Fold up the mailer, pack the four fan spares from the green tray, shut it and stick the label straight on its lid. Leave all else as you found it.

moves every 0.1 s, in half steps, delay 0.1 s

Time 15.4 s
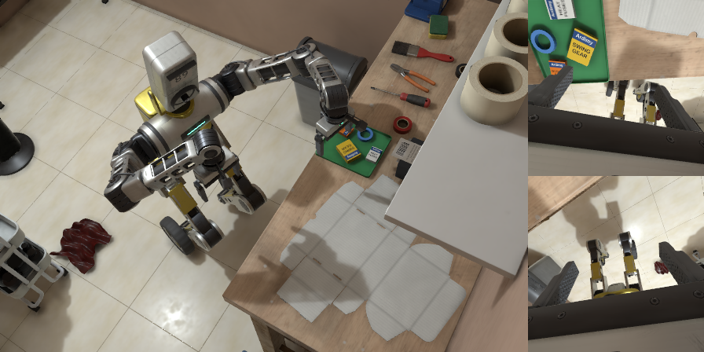C559 R440837444500600500426500433110e378815430 L524847483500600500426500433110e508824546

hold
R500498500 L500498500
R500490500e500490500 L500490500e500490500
R500480500e500480500 L500480500e500480500
R500472500e500470500 L500470500e500470500
R500464500e500464500 L500464500e500464500
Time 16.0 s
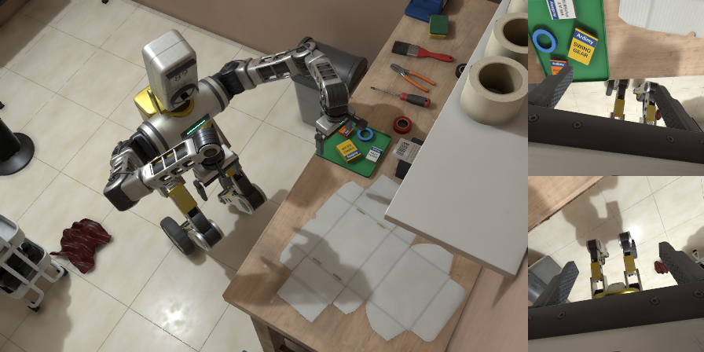C559 R440834444500600500426500433110e378813430 L524845483500600500426500433110e507822546

R500456500e502458502 L500456500e498458500
R500452500e502458502 L500452500e496456498
R500454500e502458502 L500454500e498458498
R500458500e500460500 L500458500e500460500
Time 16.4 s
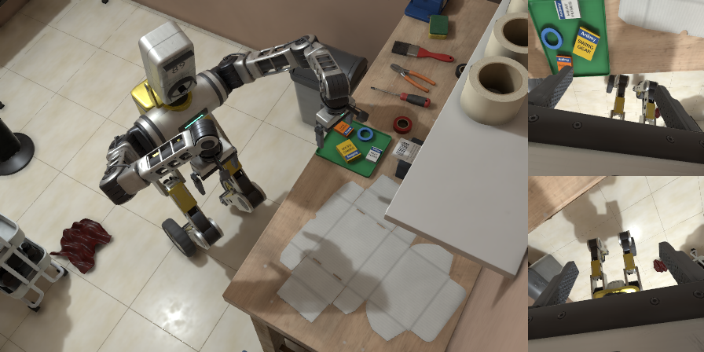C559 R440825444500600500426500433110e378804430 L524835483500600500426500433110e507813546

R500460500e500460500 L500460500e500460500
R500460500e500460500 L500460500e500460500
R500460500e500460500 L500460500e500460500
R500462500e500460500 L500462500e500462500
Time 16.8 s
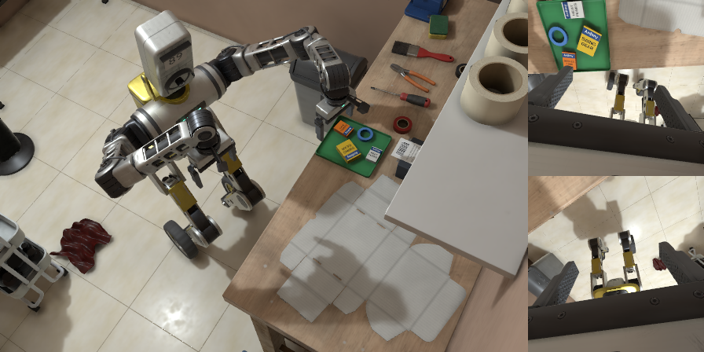C559 R440815444500600500426500433110e378795430 L524826484500600500426500433110e507804545

R500464500e500462500 L500464500e500462500
R500464500e500462500 L500464500e500464500
R500464500e500464498 L500464500e500464500
R500464500e500464498 L500464500e502462500
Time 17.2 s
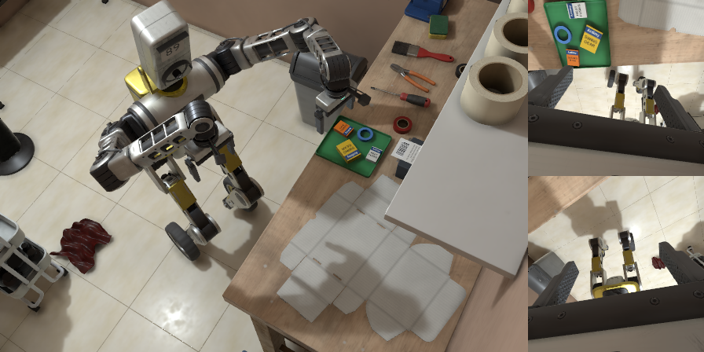C559 R440807444500600500426500433110e378786430 L524817484500600500426500433110e507795545

R500460500e500460500 L500460500e500460500
R500458500e500458502 L500458500e500460500
R500460500e500460500 L500462500e500460500
R500462500e500462498 L500462500e500460500
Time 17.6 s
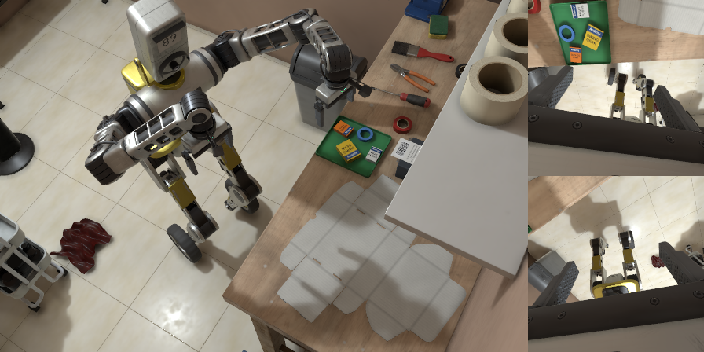C559 R440798444500600500426500433110e378777430 L524808484500600500426500433110e507787545

R500462500e500462498 L500460500e500460500
R500460500e500460500 L500458500e500460500
R500458500e500458500 L500460500e500460500
R500458500e500458500 L500460500e500460500
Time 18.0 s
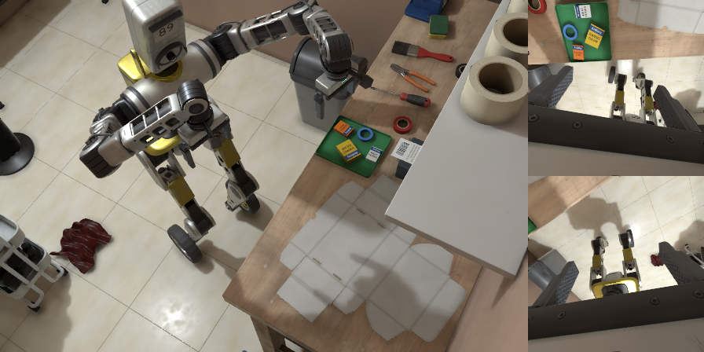C559 R440789444500600500426500433110e378769430 L524799484500600500426500433110e507778546

R500460500e500460500 L500460500e500460500
R500462500e500460500 L500460500e500460500
R500464500e498462498 L500464500e502462500
R500472500e497464496 L500472500e503464504
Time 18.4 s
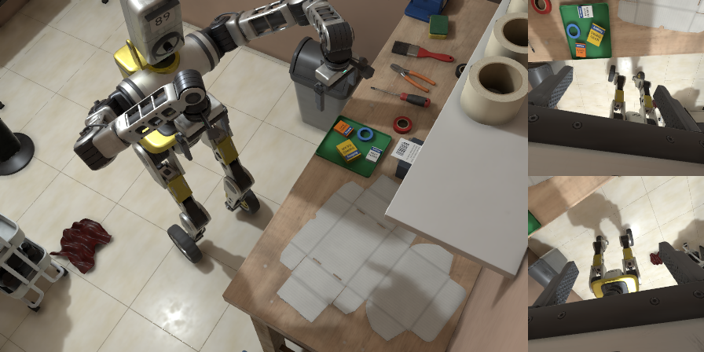C559 R440780444500600500426500433110e378759430 L524790484500600500426500433110e507769546

R500482500e497474496 L500482500e503474504
R500492500 L500492500
hold
hold
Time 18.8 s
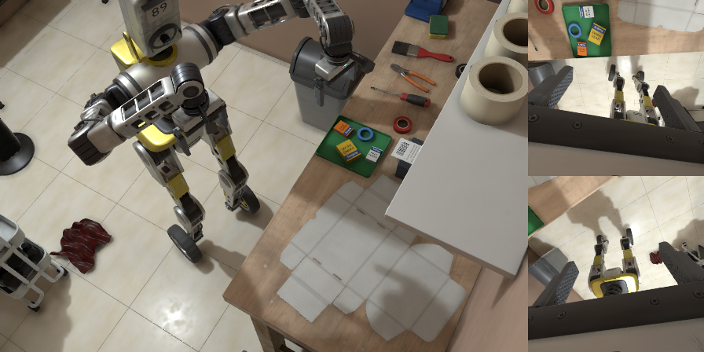C559 R440776444500600500426500433110e377754429 L523786483501600500426500433110e508763546

hold
hold
L500498500
B496500494
B486500480
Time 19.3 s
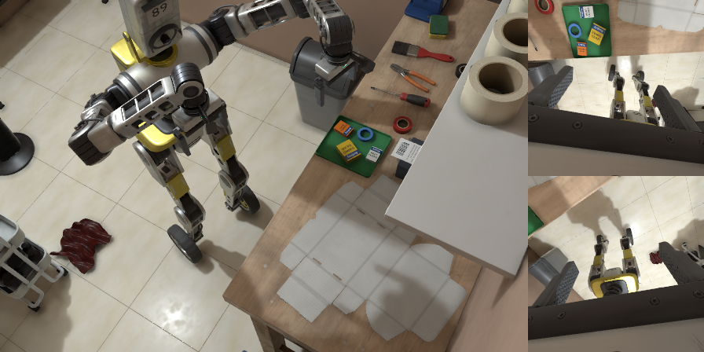C559 R440776444500600500426500433110e378754430 L524786483500600500426500433110e508763546

B474501463
R492496503 L492496501 B464502449
B458502439
B455502436
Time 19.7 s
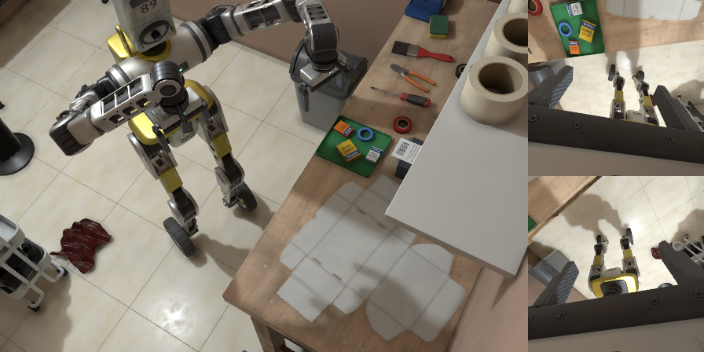C559 R424776447500600500419500441110e361754440 L511786478500600500420500441110e502763542

R500500500 B457502439
B463502446
B472502458
B483501475
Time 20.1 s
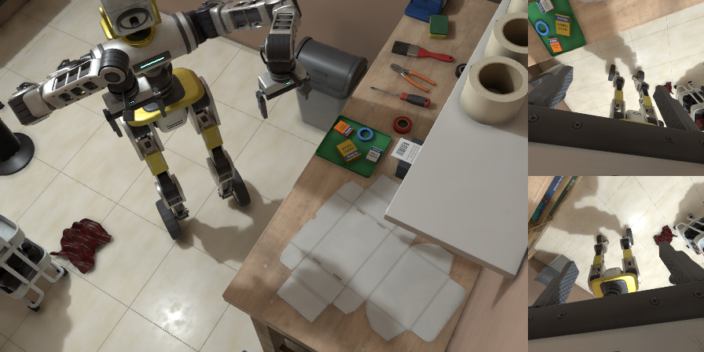C559 R395776459500600500410500457110e332754463 L487786473501600500410501457110e490763537

B496500490
R504502497 L506502499 B509500491
B522500481
L501502494 B533499468
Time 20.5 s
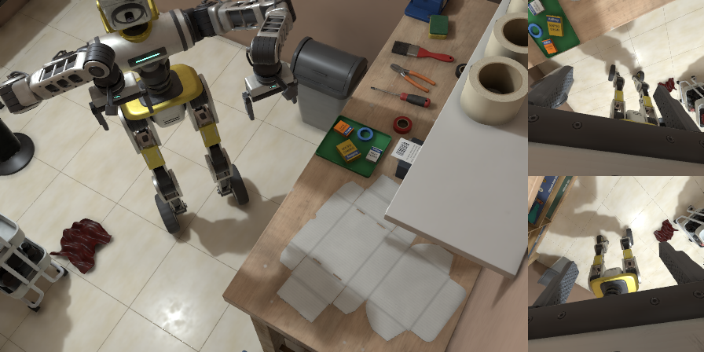C559 R389776461500600500408500462110e326754468 L481786470501600500408500462110e488763534

B544498458
B552497449
R499500496 L499500496 B558497443
R498500498 B561497440
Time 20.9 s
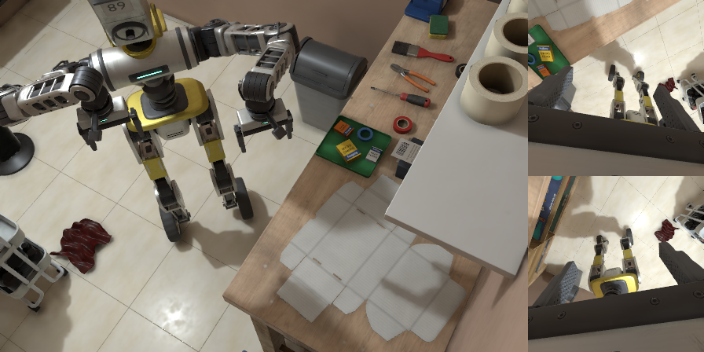C559 R383776442500600500404500474110e321754458 L475786440500600500404500473110e489763503

B561497439
L498500500 B559496441
B554497447
B547498454
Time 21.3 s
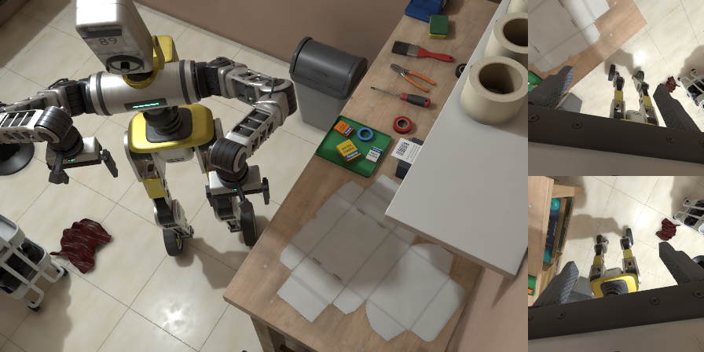C559 R369776417500600500400500492110e311754444 L459786397500600500400500492110e485763456

B537499463
L503498504 B526499474
R501498504 B514499486
R503498504 L503498506 B504500499
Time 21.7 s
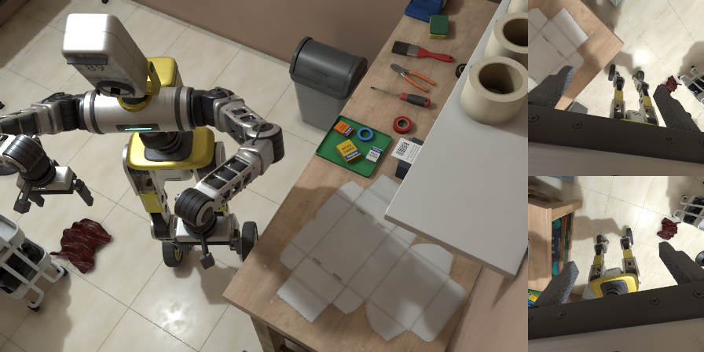C559 R357776402500600500400500504110e303754436 L445786372501600500400500504110e477763428

B500500510
B502500520
B505500530
L501502496 B507501540
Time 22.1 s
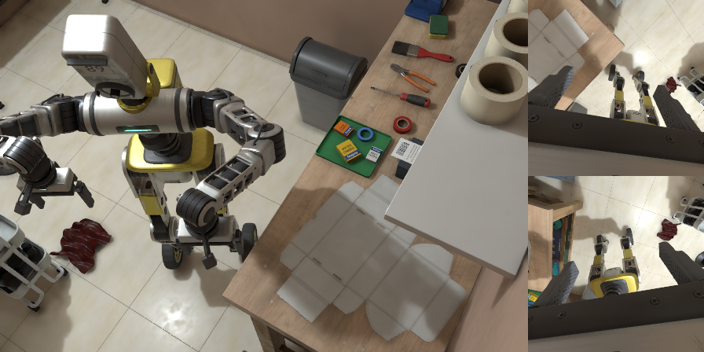C559 R360776401500600500400500501110e305754433 L448786373500600500400500501110e479763429

R502500498 B509501548
L504500502 B510500556
L502500500 B510500563
B511501568
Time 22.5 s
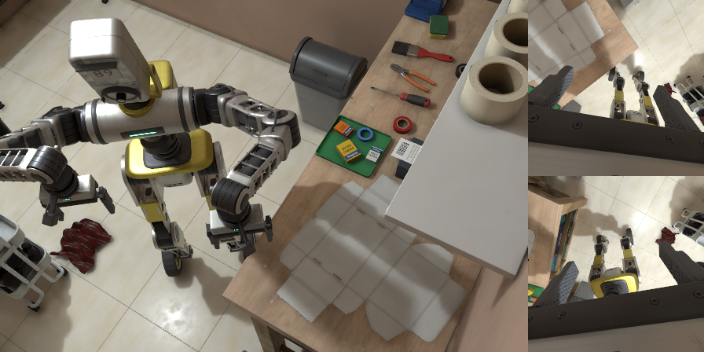C559 R375776394500600500401500487110e315754418 L466786379500600500401500487110e489763440

R502500500 B512501572
L504500502 B512501576
B512501578
B513501578
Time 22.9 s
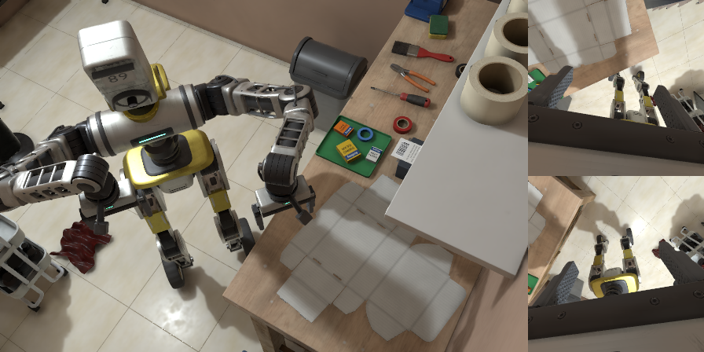C559 R399776388500600500406500465110e335754398 L491786394500600500406500465110e499763459

B513501576
B512501573
B511501570
B510500565
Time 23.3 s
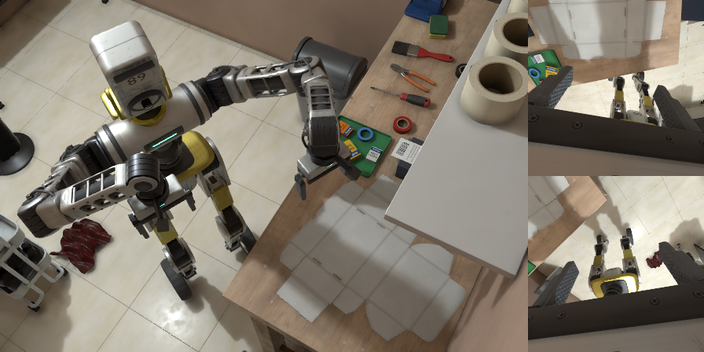C559 R425776388500600500417500444110e361754383 L513786416500600500417500444110e506763480

B509500558
L498500498 B508500551
R498500500 B507501543
R498500500 B505500533
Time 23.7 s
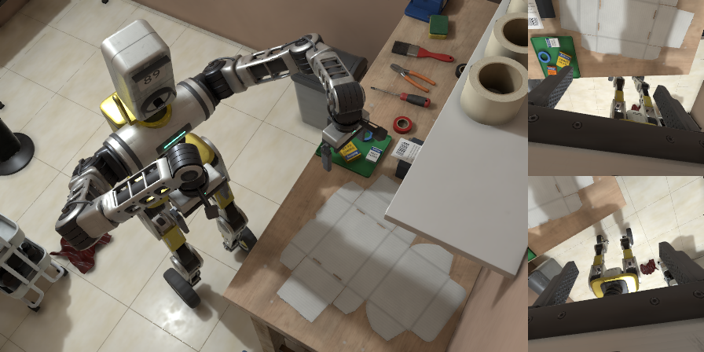C559 R444776393500600500429500430110e382754376 L526786436500600500429500430110e507763498

L500500498 B504500523
B502500513
R498500498 L499500496
L498500500
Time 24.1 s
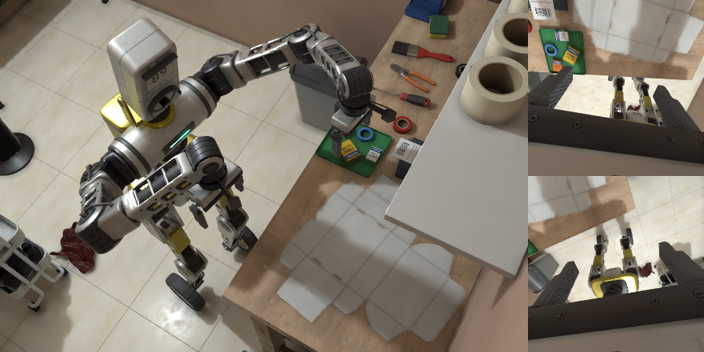C559 R452776395500600500434500425110e392754374 L530786445500600500435500424110e507763505

R498500500
hold
hold
hold
hold
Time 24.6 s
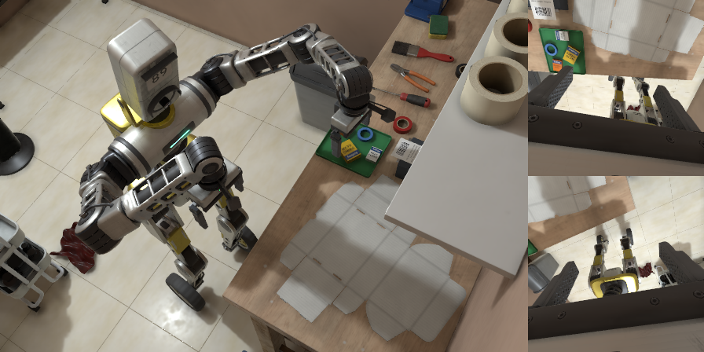C559 R452776395500600500434500425110e391754374 L530786445500600500435500424110e507763505

R503502504504502499500
R509506511508506497500
R512508518513508496500
R517508526517510492500
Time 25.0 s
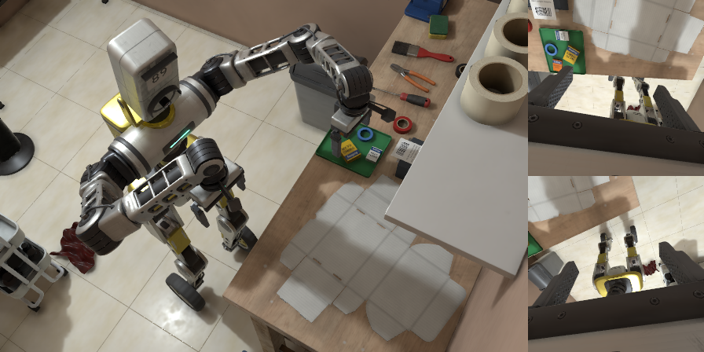C559 R453777397502600504432504427110e392755374 L530786445500600500435500424110e507763505

R520510533521514491500
R523510539527520491500e497510492
R526506548533524492500e497510492
R527502554539526495500e499514490
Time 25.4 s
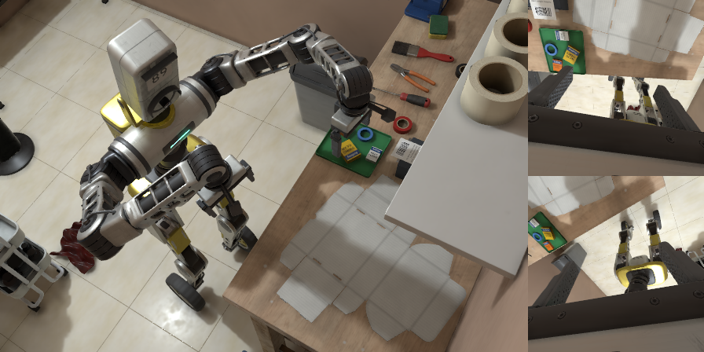C559 R458779405510597522424521438110e392757372 L530786445500600500435500424110e507763505

R529496558545530498500
R529490560550534500500
R530480564558538503500
R530470562563540508500e494526483
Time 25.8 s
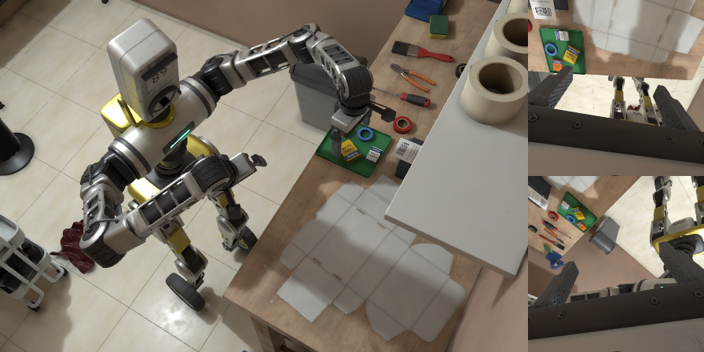C559 R464777418520584551413539470110e392761369 L530786445500600500435500424110e507763505

R531460558571542515500e494524483
R534448551576544524500
R535438539581546530500
R537432525586544537500
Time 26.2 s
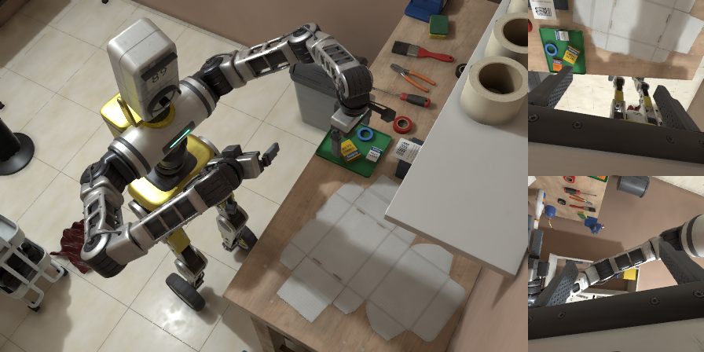C559 R471767431532551580406527521110e391767366 L530786445500600500435500424110e507763505

R539428507593542544500
R544430485596540553500
R547436466600538557500
R551444446605534562500
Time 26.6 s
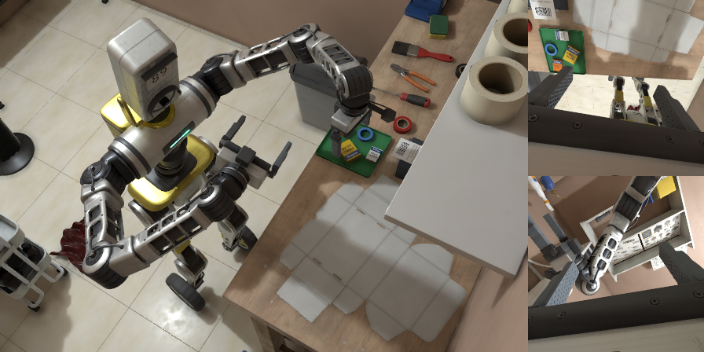C559 R481752430550505586419466549110e390774362 L530786445500600500435500424110e507763505

R553460428609530564500
R554480410611528565500
R553504400613526565500
R550528391613526565500
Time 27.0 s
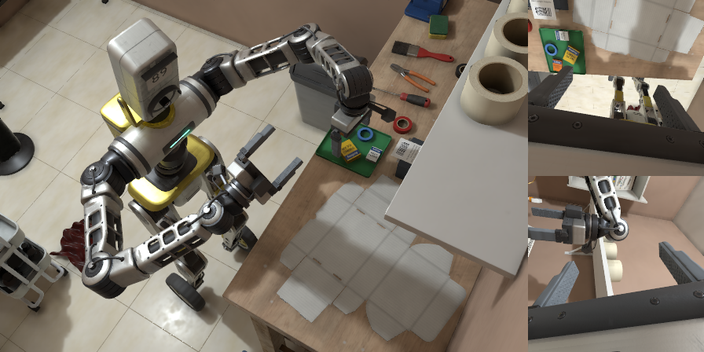C559 R493745413575472560461408506110e387782359 L530786445500600500435500424110e507763505

R544554389613524563500
R534578389613526561500e487536492
R523602396610528558500e485530494
R510616405602532553500e483532494
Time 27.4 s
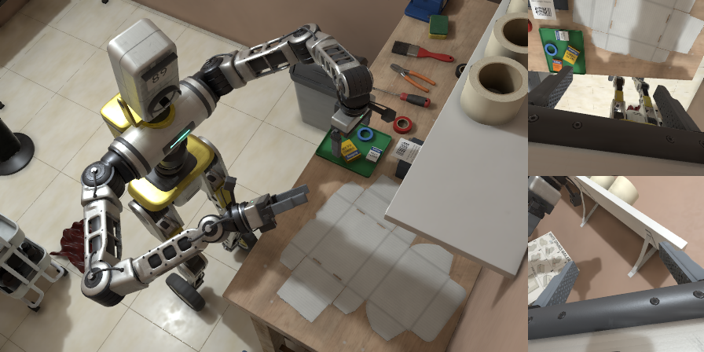C559 R501759389596479519498427431110e384790357 L530786445500600500435500424110e507763505

R494628417592536552500
R479634427582538551500
R465634439571538547500
R454630448557538546500
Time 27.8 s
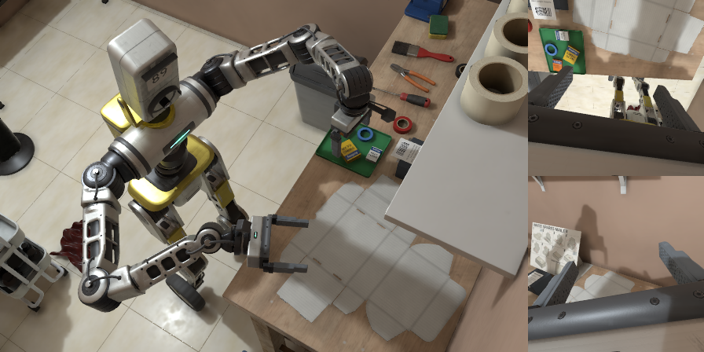C559 R499788371598516489491487401110e379797355 L530786445500600500435500424110e507764505

R445624459547538544500
R436614466537536543500e486522500
R429602473529532542500e484522500
R426590477521528541500e484518500
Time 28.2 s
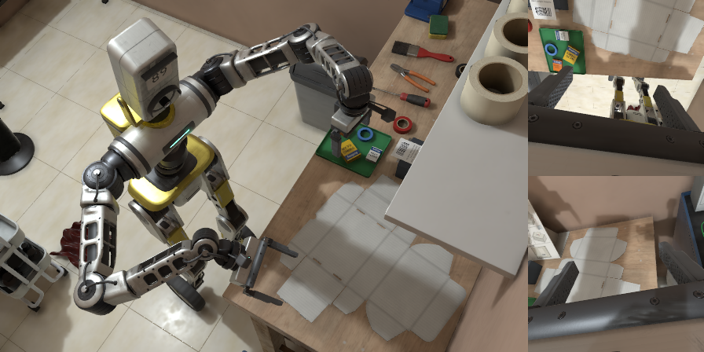C559 R486814363581553475463513408110e375802355 L530786445500600500435500424110e507763505

R428578483515524538500e486514500
R431566485512520536500e488510500
R433556489510518532500e484508500
R438546492508516529500e490510501
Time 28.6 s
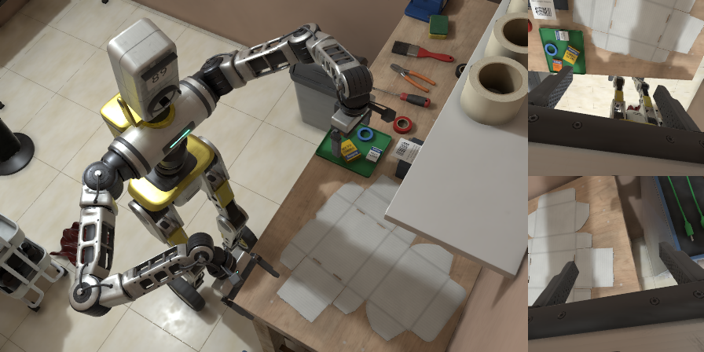C559 R470831359558576470444510418110e371806355 L530786445500600500435500424110e507763505

R446538495505512525500e492508501
R454530496503508521500e492506501
R462522497504508519500e492504499
R472516498502506514500e494502499
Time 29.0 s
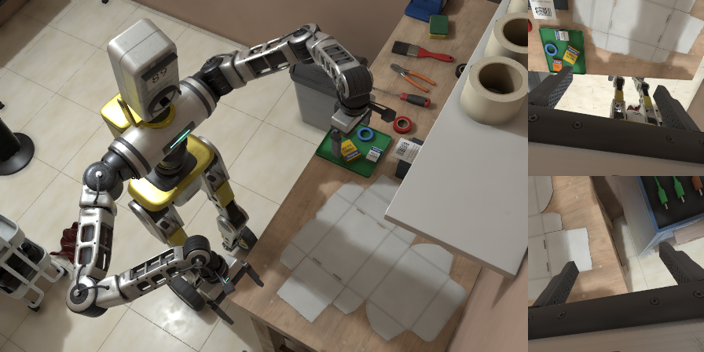C559 R458839358541586469436503423110e368807355 L530786445500600500435500424110e507764505

R482510500501504508500e500506502
R490504501501502504500e498500500
hold
R500500498
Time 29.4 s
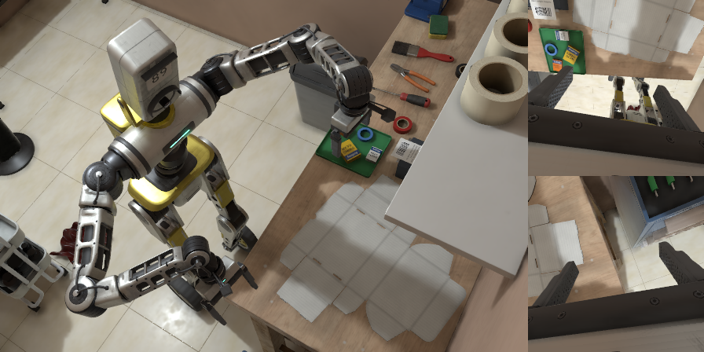C559 R454841358535588469434500425110e367808355 L530786445500600500435500424110e507763505

hold
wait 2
L499504496498500502500
L493508489495498505500
L488514484491496509500
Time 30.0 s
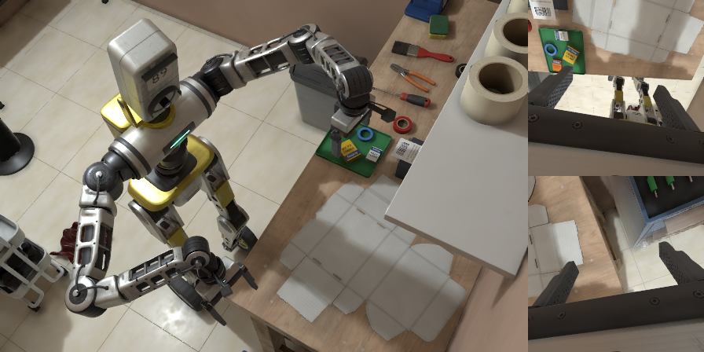C559 R454841358535588469434500425110e367808355 L530786444500600499435500424110e507764505

L483520476488494513500
L478522469484490516500e509512507
L469524462481488522500e509514511
L459526458478486529500e513522512
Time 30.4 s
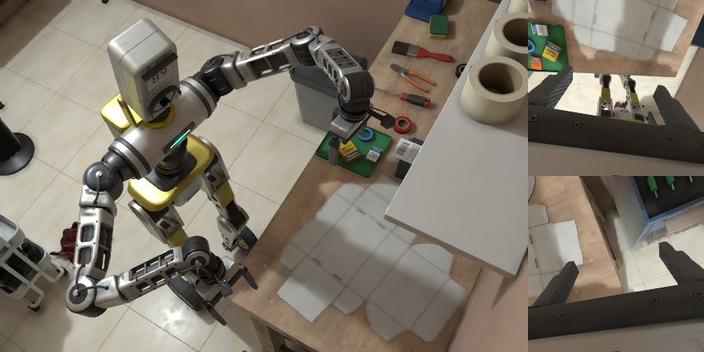C559 R454841358535588469434500425110e367808355 L526790439491599490439487422110e508766506

L451524454477482535500e512528514
L446516451477476541500e514532514
L440508450477472552500e514536518
L436498451478468560500e514538520
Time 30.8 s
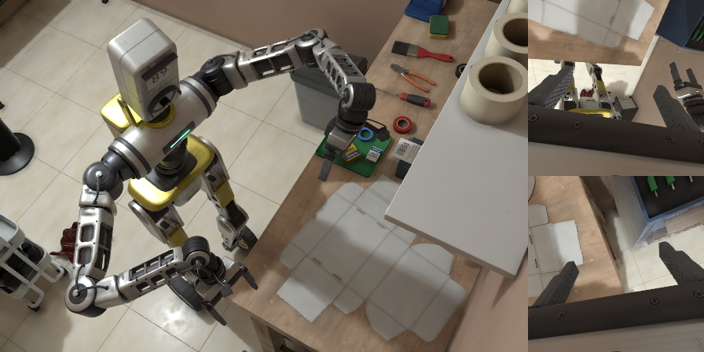C559 R454841358535588469434500425110e367807355 L516795429469591471458460419110e511772509

L436486451481464568500e513542524
L439474454486460577500e513544524
L447460459493458586500e511544526
L460450463500456595500e509544525
